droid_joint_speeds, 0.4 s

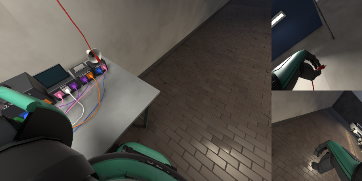R joints 102 79 -40 111 -97 113 -140, 394 -386 415, 1 1 -100, 96 -27 0, 24, tips 15 27 124, 24 66 125, 6 66 125, -10 40 66, -21 39 59. L joints 154 35 -77 71 -1 -88 30, 390 382 889, 44 88 -14, -5 -14 -99, 7, tips 14 -34 125, 23 -56 125, 7 -55 125, -10 -43 56, -22 -42 51. Torso joints 230. Base. Head 21 46. Camera 134 29 451, 54 25 -80, 36 -93 -5

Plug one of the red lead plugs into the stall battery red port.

[0.00, 0.00, 0.00, 0.00, 0.00, 0.00, 0.00, 0.75, 0.000, 0.000, 0.000, 0.000, 0.000, 0.000, 0.000, 0.000, 0.000, 0.000, 0.000, 0.000, 0.000, 0.000, 0.000, 0.00, 0.00, 0.00, 0.00, 0.00, 0.00, 0.00, 1.00, 0.000, 0.000, 0.000, 0.000, 0.000, 0.000, 0.000, 0.000, 0.000, 0.000, 0.000, 0.000, 0.000, 0.000, 0.000, 0.000, -0.006, -0.026, 0.194, 0.00, 0.00]
